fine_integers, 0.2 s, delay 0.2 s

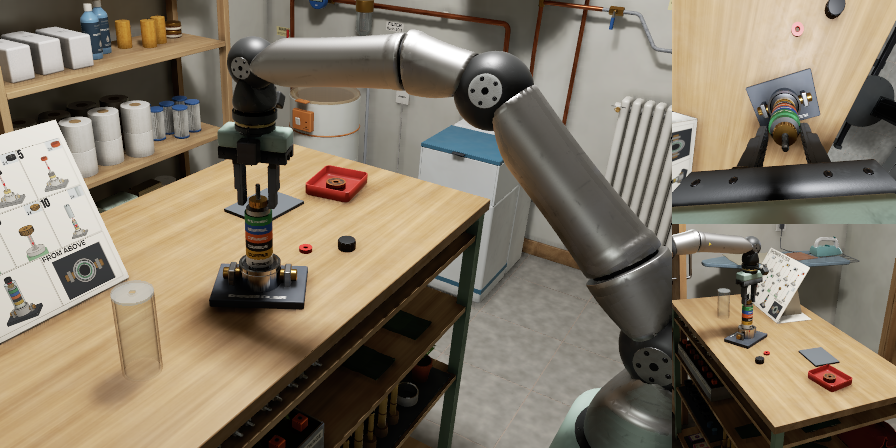R 677 23 177, 0 0 -100, -93 -38 0, 42. Camera 14 778 651, 49 -74 -46, -82 -57 3
67692,2275,17670,26067,-17523,-55,4170

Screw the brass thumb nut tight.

67652,2255,17687,30596,-7206,-38,4170
